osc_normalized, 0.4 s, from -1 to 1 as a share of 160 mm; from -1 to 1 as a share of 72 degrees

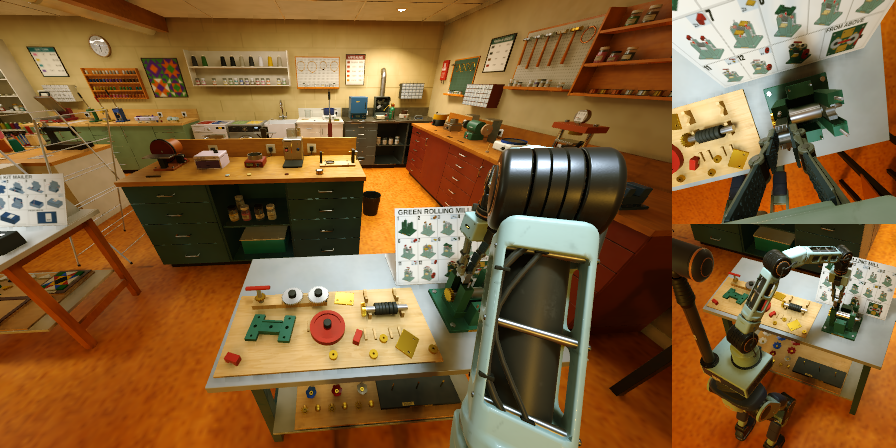R 549 -209 199, 0 0 -100, 15 -99 0, 20. Base. Camera 9 143 678, 84 8 -54, 9 -100 0

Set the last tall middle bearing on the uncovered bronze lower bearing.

[-0.003, -0.002, -0.097, 0.000, 0.000, 0.000, 0.84, 0.000, 0.000, 0.000]
